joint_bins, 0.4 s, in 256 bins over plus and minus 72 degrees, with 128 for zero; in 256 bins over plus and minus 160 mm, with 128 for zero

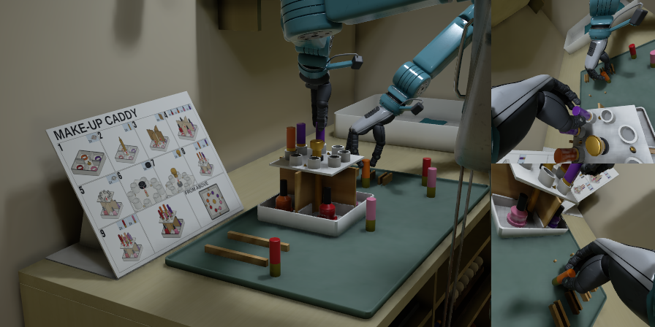R joints 65 51 -110 95 26 -24 58, 442 -230 74, 0 0 -100, 87 49 0, 13, tips 15 32 124, 24 60 126, 6 60 125. L joints 79 14 -101 81 71 -40 15, 477 -53 204, -2 1 -100, -50 87 2, 24, tips 16 -27 125, 25 -65 126, 6 -65 125. Torso joints 468. Base. Camera -208 1301 562, 52 -80 -28, -84 -54 -2

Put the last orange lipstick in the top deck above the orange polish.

152 137 122 151 151 115 115 0 128 128 128 128 128 128 128 128 128 134 134 128 149 124 123 137 86 127 129 128 127 128 128 128 127 128 128 128 128 128
